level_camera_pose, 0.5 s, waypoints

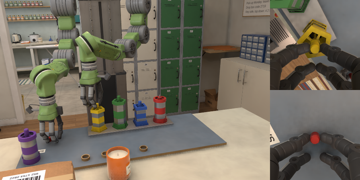R -346 448 828, 0 100 0, 6 0 100, 13, tips 18 -14 147, 18 15 147, -18 15 147, -18 -15 147. L -191 338 914, 0 100 0, -31 0 -95, 13, tips 19 14 146, 18 -15 146, -18 -6 147, -18 9 146. Base. Camera 1335, -1 30 96, 100 3 0
R414612457500600500506500600013t500500500i500500500m500500500r500500500 L452585478500600500469500405013t500500500i500500500m500500500r500500500 B500500500

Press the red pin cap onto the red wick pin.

Rt500500499i500499500m500491500r500509500 L452582478500600500469500405021t500505500i500497500m500488500r500509500
